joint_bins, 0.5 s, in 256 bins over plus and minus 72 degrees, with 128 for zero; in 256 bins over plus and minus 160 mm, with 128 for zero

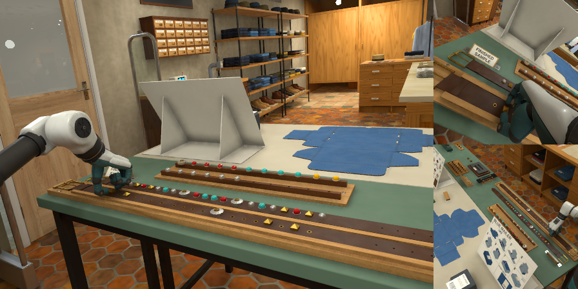R joints -9 27 118 24 -71 18, 399 -308 21, -3 12 -99, 100 -5 -4, 10, tips 17 29 106, 17 65 108, 7 44 70, -10 40 62, -21 39 56. Torso joints 418. Base. Camera -116 -975 343, 81 52 -27, 52 -85 -10

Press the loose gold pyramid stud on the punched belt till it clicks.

129 124 131 118 124 128 4 129 132 128 129 122 128 128 128 129 128 128 131 128 128 129 128 128 128 128
